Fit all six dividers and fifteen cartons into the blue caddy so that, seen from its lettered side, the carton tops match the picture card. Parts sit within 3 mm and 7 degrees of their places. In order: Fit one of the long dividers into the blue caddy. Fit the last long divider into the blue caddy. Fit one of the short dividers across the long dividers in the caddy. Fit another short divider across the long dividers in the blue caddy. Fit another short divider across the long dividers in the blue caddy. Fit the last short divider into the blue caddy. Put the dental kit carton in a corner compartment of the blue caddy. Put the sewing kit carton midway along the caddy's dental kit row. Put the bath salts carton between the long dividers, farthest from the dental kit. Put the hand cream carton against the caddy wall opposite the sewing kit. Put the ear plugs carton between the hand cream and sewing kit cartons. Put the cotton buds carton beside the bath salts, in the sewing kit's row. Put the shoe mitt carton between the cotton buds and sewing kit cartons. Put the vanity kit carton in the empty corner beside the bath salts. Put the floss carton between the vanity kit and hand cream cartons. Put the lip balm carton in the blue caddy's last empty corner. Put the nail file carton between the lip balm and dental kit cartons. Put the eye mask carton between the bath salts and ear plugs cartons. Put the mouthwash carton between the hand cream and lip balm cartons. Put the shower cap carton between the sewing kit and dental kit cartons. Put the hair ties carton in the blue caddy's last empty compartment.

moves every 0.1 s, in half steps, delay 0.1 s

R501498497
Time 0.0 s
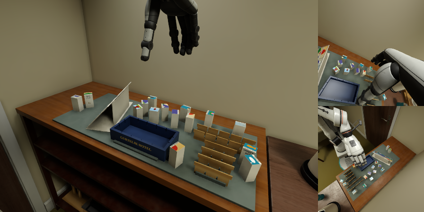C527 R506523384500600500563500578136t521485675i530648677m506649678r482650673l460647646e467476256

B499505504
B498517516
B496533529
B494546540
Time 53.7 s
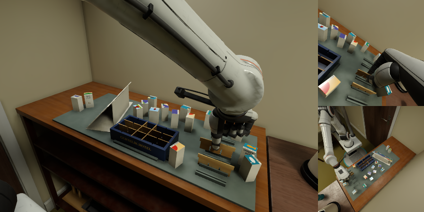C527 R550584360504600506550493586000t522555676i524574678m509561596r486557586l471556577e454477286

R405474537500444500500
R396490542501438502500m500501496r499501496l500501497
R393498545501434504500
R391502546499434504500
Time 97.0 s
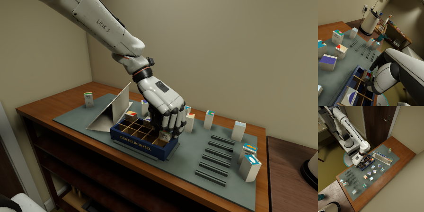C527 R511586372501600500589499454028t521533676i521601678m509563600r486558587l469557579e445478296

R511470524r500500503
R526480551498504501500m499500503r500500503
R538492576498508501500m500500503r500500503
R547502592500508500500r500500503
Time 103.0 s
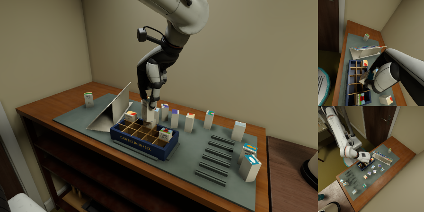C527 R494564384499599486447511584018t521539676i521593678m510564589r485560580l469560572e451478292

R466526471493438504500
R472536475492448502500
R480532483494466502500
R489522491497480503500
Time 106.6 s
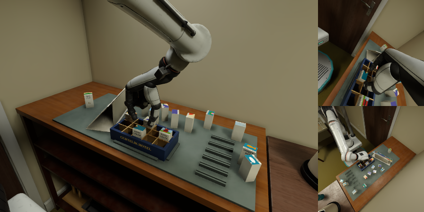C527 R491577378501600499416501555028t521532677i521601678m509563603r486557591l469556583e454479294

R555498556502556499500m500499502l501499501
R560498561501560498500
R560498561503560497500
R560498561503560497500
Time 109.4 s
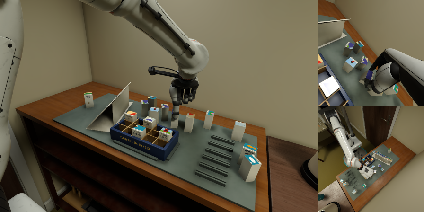C527 R522588410500600500508500600018t521539676i521594678m509562603r486557591l470555582e462483305

R499484498i501491498m500500495r500500496l501501496
R497468497t501509498m500500496r500501496
R494444494500506500500m500500496r500501496l501501497
R491426490498516501500m500500496r500501496l500501497
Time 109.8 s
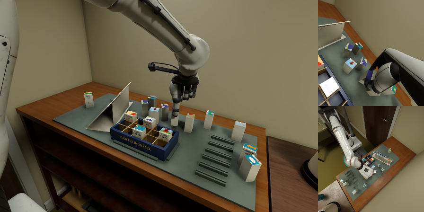C527 R522583410500600500508500600017t522539676i521593678m509562597r486557586l470557578e461483304

R485420484499530502500
R477430478499542502500m500500496r499501496l500501497
R473452475499546502500
R473474475497548503500m500501497r499501497l500501498
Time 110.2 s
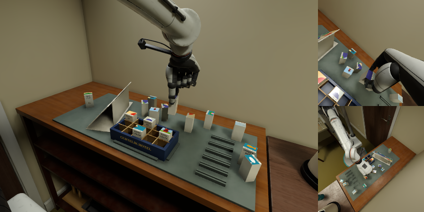C527 R518569407499600500529501596017t522539676i521593678m509562593r486558583l470558575e453479296

R473490475497548505500m500502498r500502498l500501498
R473494475497546505500
R473498475497546503500
R473500473497550503500
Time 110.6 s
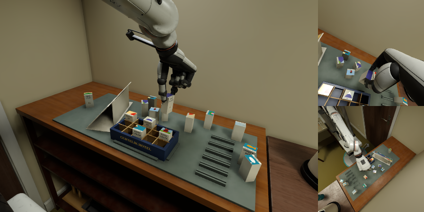C527 R512565400495600500565503576018t522539676i521593678m509564590r486560580l469559572e445476288

R472502471499552502500
R471502467499556504500
R469500466499560504500
R469500466499560504500
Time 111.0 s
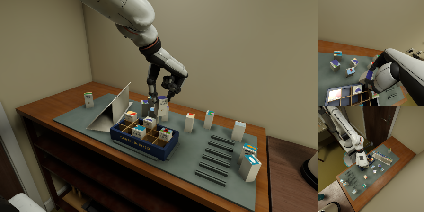C527 R506566394493600504590505544018t522539676i521593678m509564590r486560580l469559572e441476283

R466502464499562504500
R468504464497560505500
R468502464499562504500
R467502466499562504500
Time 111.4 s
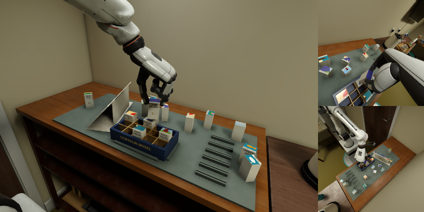C527 R500565387493599510600507499018t522539676i521593678m509564590r486560580l469559572e439476281

R467502466499558504500
R475504472499548504500
R482502481499534504500
R490502488499518502500
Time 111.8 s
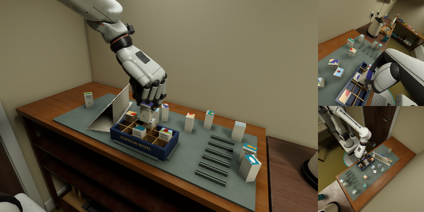C527 R494566381496599515591510460018t522539676i521593678m509564590r486560580l469559572e440476282

hold
R499502496499502502500
hold
R499500498498500501500
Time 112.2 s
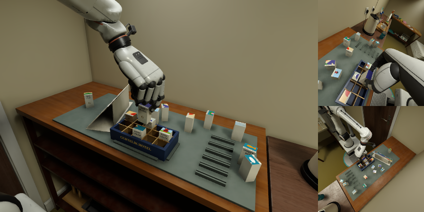C527 R493566380496599515589510455018t522539676i521593678m509564590r486560580l469559572e440476283

hold
hold
R499514498
R499530498499502498500
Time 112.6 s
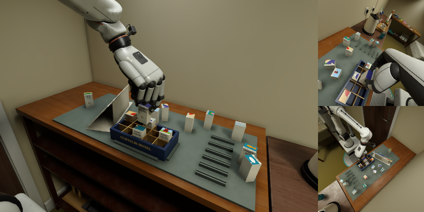C527 R493566380496599514589510455018t522539676i521593678m509564590r486560580l469559572e440476284

R501536498
R502530499
R501522498t500509498m500500499r499501500
R499514498
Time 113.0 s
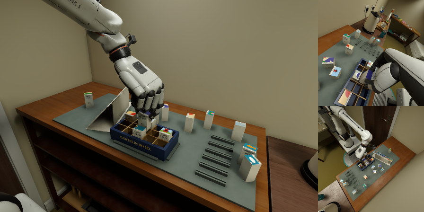C527 R493573380497599514588509454018t522539676i521593678m509564590r486560580l469559572e440476286

R501506496
R503504495498500501500
R501510502491500497500
R495520512484500495500
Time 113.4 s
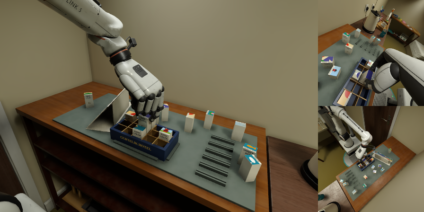C527 R493575380497599514588509454018t521539676i521593678m509564589r485561580l469559572e441476287

R493530519481500493500
R496540516484500495500
R498538507491500497500
R500528500t500507499i501493499
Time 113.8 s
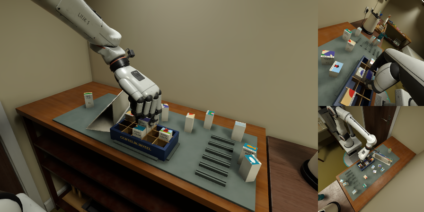C527 R492583383502600500588498453018t521539676i521593678m509564589r485561580l469559572e442478299

R499516498t500502500i500498500
R499508498t500499500i500501500
Rt500499500
Rt500498500i500502500
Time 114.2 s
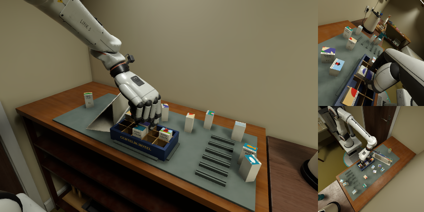C527 R492586383502600499588498453019t521538676i521594678m509564589r485561580l469559572e443479302

Rt500498500i500502500
Rt500495500i500505500m500499503r500499502l500499502
Rm500499508r500498506
Rm500498512r500498505l501497507
R501496498m500498510r500498509l501498505
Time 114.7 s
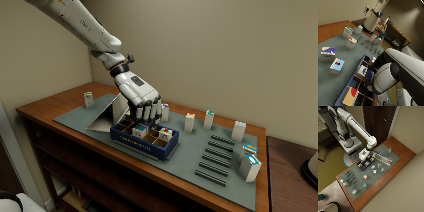C527 R492586383502600500588498453026t521534676i521599678m509563592r486559582l468558574e443479302

R499484498m499500508l502497505
R500470500500498500500m499500503r500499507l501499506
R504456513500496500500t500499500m500501503r500500503
R508452533500492500500m500501502r500500503l500501504
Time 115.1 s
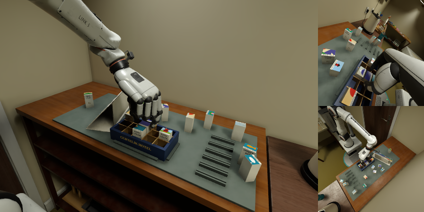C527 R492582383502600500589498454027t521533676i521601678m509561603r486557592l470555582e442479301

R517466564500484500500
R525488589501478502500
R529506602501476502500m500500501
R526514601501476502500
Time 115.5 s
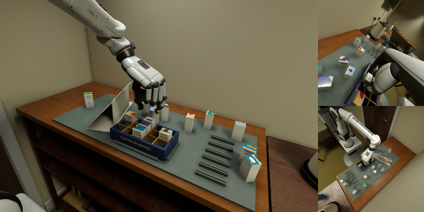C527 R496576399501600499594499466028t521532676i521601678m509562605r486557594l469556585e444481307

R520518573502482501500
R514516546504488501500
R506508519504494499500
hold
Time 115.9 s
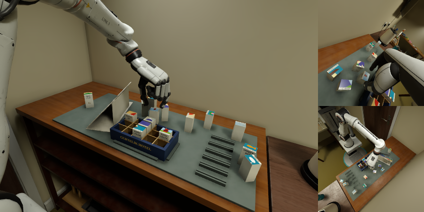C527 R500580413500600498597500477028t521532676i521601678m509562605r486557594l469556585e447486319

hold
R501500498
hold
hold
